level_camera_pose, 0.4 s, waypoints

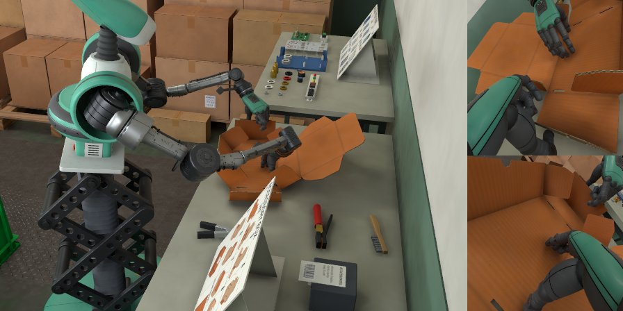R 143 979 1605, -1 100 3, -30 -3 95, 96, tips 16 -11 122, 21 106 124, 2 108 125, -13 107 122, -28 105 102. L 104 931 1849, 14 99 -5, -62 12 78, 33, tips 12 -13 108, 16 -78 108, 6 -43 74, -10 -41 66, -21 -39 60. Base. Camera 993, 1 49 87, 100 -2 0
R536745651499600503470497595096t500500500i500500500m500500500r500500500l500500500 L526733712514599495438512578033t500500500i500500500m500500500r500500500l500500500 B500500500

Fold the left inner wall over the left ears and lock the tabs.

R536749651498600502470497595096t497503501i499500500m500500502l499501500 L527734710513599495438512578028t506495498i499499500l500500499
